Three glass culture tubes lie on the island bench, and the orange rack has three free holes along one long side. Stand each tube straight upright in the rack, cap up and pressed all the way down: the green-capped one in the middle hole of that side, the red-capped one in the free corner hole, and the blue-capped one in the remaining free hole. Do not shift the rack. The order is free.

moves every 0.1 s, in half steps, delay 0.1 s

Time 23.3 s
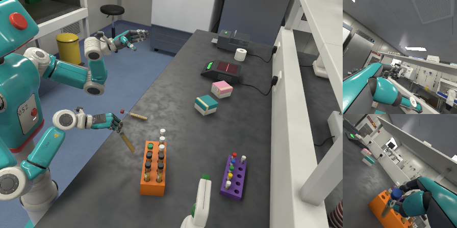C538 R467633398551580530581443513011t511519582i514540584m503540582r491534581l482535572e408642346 L481577441588496453459542419064t510508581i514431582m503430583r492430580l481431568e434635463

R509476477527512508500
R507482484518508507500
R503484488512506503500
R503484490
R501488492
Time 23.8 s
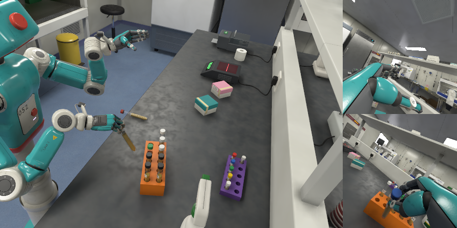C538 R470628393550577541585447495011t511519582i514540584m503540582r491534581l482535572e408642346 L481577441588496453459542419064t510508581i514431582m503430583r492430580l481431568e434635463

hold
hold
R498498500
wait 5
R496498502
hold
hold
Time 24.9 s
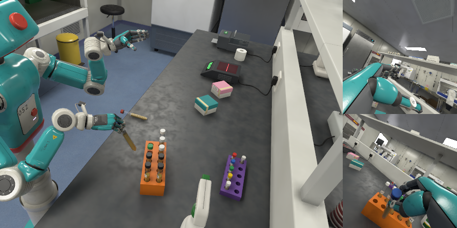C538 R470627392550576541585447495011t511519582i514540584m503540582r491534581l482535572e408641346 L481577441588496453459542419064t510508581i514431582m503430583r492430580l481431568e434635463

hold
R506500500502498500500
R518500499504496500500
R532502498510494497500
R542502497512492497500
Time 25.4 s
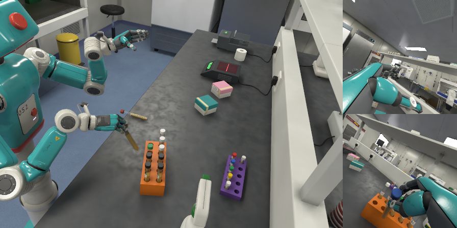C538 R473627392549575543585447496011t511519582i514540584m503540582r491534581l482535572e409641346 L481577441588496453459542419064t510508581i514431582m503430583r492430580l481431568e434635463

R540506497512492497500
R530508498510494497500
R516512499
R506512500
R498510500
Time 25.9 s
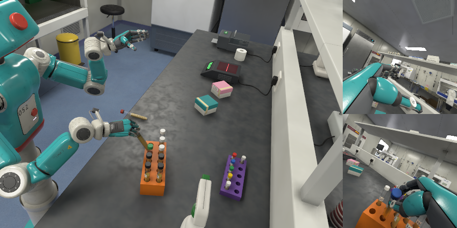C538 R482629392548571552584446496011t511519582i514540584m503540582r491534581l482535572e410641348 L481577441588496453459542419064t510508581i514431582m503430583r492430580l481431568e434635463

R496506500
R498502500500500504500
R502498500501500510500
R512494501501500520500
R522490501500500528500
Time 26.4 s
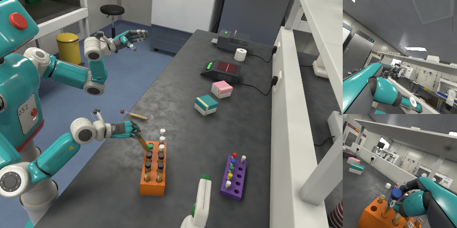C538 R482631392544573552587450496011t511519582i514540584m503540582r491534581l482535572e411640348 L481577441588496453459542419064t510508581i514431582m503430583r492430580l481431568e434635463

R530490500500500532500
R534492500500500534500
R534494498500500536500
R534496498500500536500
R532498500500500532500
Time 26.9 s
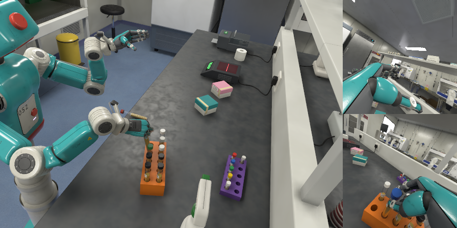C538 R491629392520583552598479496011t511519582i514540584m503540582r491534581l482535572e420629354 L481578441588496453459542419064t510508581i514431582m503430583r492430580l481431568e434635463

R528502500500500528500
R514506499501502516500
R502510498
R496514498500500500500t500511497m500497499
R496516498t499512496i499490496
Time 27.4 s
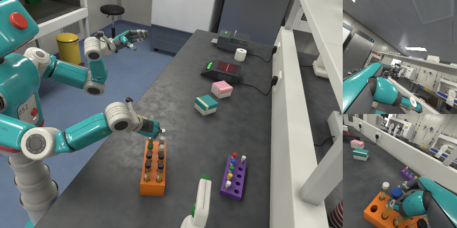C538 R496630392507585553600495495011t512519582i514540584m503540582r491534581l482535572e426619362 L481577442588496453459542419064t510508581i514431582m503430583r492430580l481431568e434635463

R496514498t499514496i499489496
hold
R498512496t498513496m500497498
hold
hold
